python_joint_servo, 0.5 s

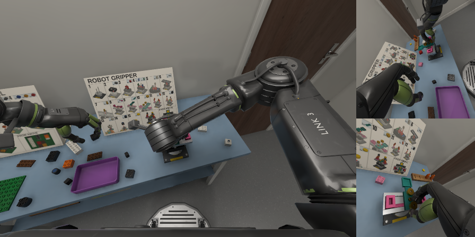R joints 99 4 -107 118 63 -99 136, 377 17 952, 2 -1 -100, 93 -36 3, 21, tips 14 29 125, 23 65 125, 6 64 126, -10 43 56, -22 41 51. L joints 104 96 -95 129 106 -63 -19, 338 306 1038, 1 0 -100, -64 77 0, 31, tips 15 -24 124, 24 -70 126, 6 -70 125, -10 -40 66, -21 -39 59. Torso joints 436. Base. Head 0 49. Camera 99 3 1403, 66 0 -75, 0 -100 0
right.servo_j([1.726, 0.075, -1.870, 2.056, 1.101, -1.725, 2.372])
right.gripper.move(0.021)
right.move_thumb(0.014, 0.029, 0.125)
right.move_index(0.023, 0.065, 0.125)
right.move_middle(0.006, 0.064, 0.126)
right.move_ring(-0.010, 0.043, 0.056)
right.move_little(-0.022, 0.041, 0.051)
left.servo_j([1.817, 1.675, -1.651, 2.253, 1.845, -1.093, -0.328])
left.gripper.move(0.031)
left.move_thumb(0.015, -0.024, 0.124)
left.move_index(0.024, -0.070, 0.126)
left.move_middle(0.006, -0.070, 0.125)
left.move_ring(-0.010, -0.040, 0.066)
left.move_little(-0.021, -0.039, 0.059)
torso.move(0.436)
base.move(0.000, 0.000, 0.000)
head.move(0.000, 0.851)

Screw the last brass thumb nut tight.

right.servo_j([1.822, 0.419, -2.003, 2.217, 0.837, -0.965, 1.419])
right.gripper.move(0.030)
right.move_thumb(0.015, 0.023, 0.124)
right.move_index(0.023, 0.069, 0.125)
right.move_middle(0.007, 0.069, 0.125)
right.move_ring(-0.010, 0.041, 0.064)
right.move_little(-0.021, 0.040, 0.057)
left.servo_j([1.815, 1.677, -1.653, 2.253, 1.845, -1.091, -0.332])
left.move_thumb(0.015, -0.024, 0.125)
head.move(-0.002, 0.850)
